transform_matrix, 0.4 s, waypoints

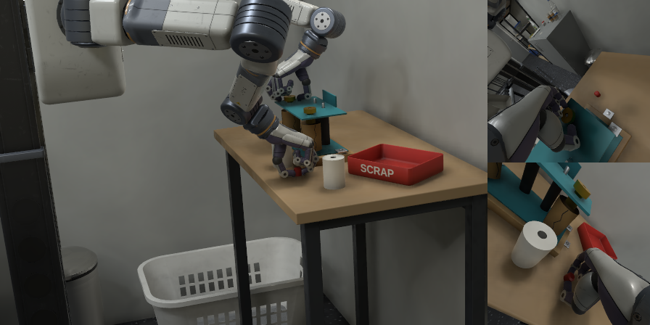R 484 -149 -3, 8 -6 -99, 100 1 8, 4, tips 18 33 106, 18 59 108, 6 45 62, -10 43 56, -22 42 51. L 544 101 112, 0 0 -100, 93 -37 0, 22, tips 17 -21 106, 17 -73 108, 6 -43 74, -10 -40 66, -21 -39 59. Base. Camera -4 -1795 540, 21 94 -28, 97 -24 -8
right matrix: -0.007 0.997 0.083 0.484 0.998 0.012 -0.059 -0.149 -0.060 0.082 -0.995 -0.003; gripper: 0.004; thumb: 0.018 0.033 0.106; index: 0.018 0.059 0.108; middle: 0.006 0.045 0.062; ring: -0.010 0.043 0.056; little: -0.022 0.042 0.051
left matrix: 0.371 0.929 -0.004 0.544 0.929 -0.371 -0.003 0.101 -0.005 -0.003 -1.000 0.112; gripper: 0.022; thumb: 0.017 -0.021 0.106; index: 0.017 -0.073 0.108; middle: 0.006 -0.043 0.074; ring: -0.010 -0.040 0.066; little: -0.021 -0.039 0.059
base: 0.000 0.000 0.000

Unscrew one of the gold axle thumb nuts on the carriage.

right matrix: -0.007 0.996 0.083 0.484 0.998 0.012 -0.059 -0.149 -0.060 0.083 -0.995 -0.005; gripper: 0.000; thumb: 0.017 0.037 0.104; index: 0.019 0.053 0.105; middle: 0.006 0.046 0.062; ring: -0.010 0.044 0.055
left matrix: 0.371 0.929 -0.003 0.544 0.929 -0.371 0.005 0.102 0.004 -0.005 -1.000 0.111; gripper: 0.017; thumb: 0.016 -0.026 0.106; index: 0.017 -0.068 0.108
base: 0.000 0.000 0.001
